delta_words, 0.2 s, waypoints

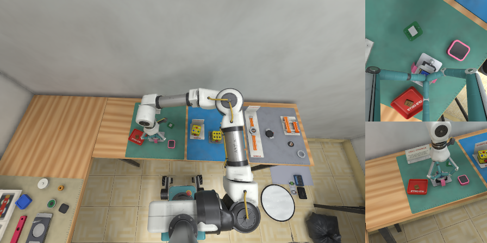R -165 895 289, 0 100 0, -5 0 -100, 2, tips 0 -8 166, 6 4 166, -6 4 166. Camera 912, 0 92 40, 100 0 0

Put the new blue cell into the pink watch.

R down 10 tipaway 0 close 2t500503499i496498498m505497498
